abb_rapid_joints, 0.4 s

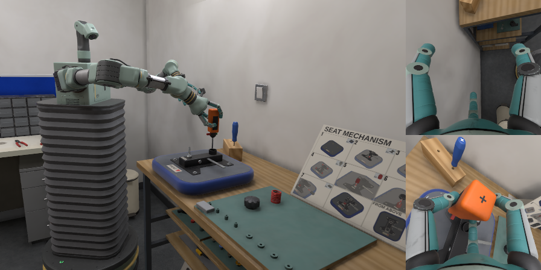R joints 101 41 -111 82 -106 33 -83, 729 -200 232, 69 36 -63, 53 -84 10, 44, tips 0 -37 146, 23 15 145, -23 12 144. L joints 62 61 -38 113 -132 103 -109, 535 305 266, 50 -31 -81, -51 -86 1, 142, tips 0 82 147, 71 -41 147, -71 -41 147. Torso joints 414. Base. Camera 768 -1505 479, -7 97 -24, 100 8 3
T_ROB_R: MoveAbsJ [101.3,40.8,-111.0,82.1,-105.9,33.2,-82.8], vmax, fine, tool0;
T_ROB_R: g_MoveTo 44.2;
T_ROB_R: Set_thumb [0.0,-37.4,145.7];
T_ROB_R: Set_index [23.0,14.6,145.0];
T_ROB_R: Set_middle [-22.8,11.7,144.5];
T_ROB_L: MoveAbsJ [62.4,61.0,-37.8,113.1,-132.3,102.6,-108.5], vmax, fine, tool0;
T_ROB_L: g_MoveTo 142.1;
T_ROB_L: Set_thumb [0.0,82.0,146.6];
T_ROB_L: Set_index [71.1,-41.0,146.5];
T_ROB_L: Set_middle [-71.1,-41.0,146.5];
Set_torso [414.2];
Set_base [0.0,0.0,0.0];

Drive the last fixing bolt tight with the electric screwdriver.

T_ROB_R: MoveAbsJ [101.1,40.6,-111.3,82.0,-106.4,33.2,-82.6], vmax, fine, tool0;
T_ROB_R: g_MoveTo 29.2;
T_ROB_R: Set_thumb [0.0,-7.2,133.9];
T_ROB_R: Set_index [13.1,-7.4,136.0];
T_ROB_R: Set_middle [-15.7,-4.3,138.5];
T_ROB_L: MoveAbsJ [62.4,61.0,-37.8,113.1,-132.4,102.6,-108.5], vmax, fine, tool0;
Set_base [0.0,-0.1,0.0];
